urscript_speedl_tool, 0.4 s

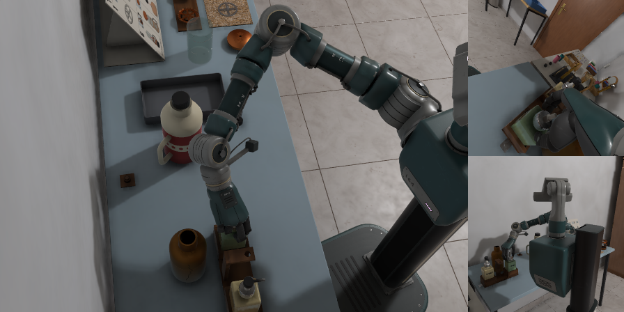R 71 1218 550, 0 100 0, 49 0 -87, 47, tips 15 16 124, 24 78 126, 6 78 125, -10 39 64, -22 40 59. Base. Camera 1357, 5 85 52, 100 -6 0

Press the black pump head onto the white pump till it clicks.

speedl(in_tool([0.014, -0.007, -0.119, 0.01, -0.01, -0.17]), a=5)
rq_move(156)
set_thumb([0.001, 0.014, 0.001])
set_index([-0.002, -0.014, 0.000])
set_middle([0.000, -0.012, 0.000])
set_ring([0.000, 0.003, 0.005])
set_little([0.002, -0.003, 0.001])
set_base([0.000, 0.000, 0.000])
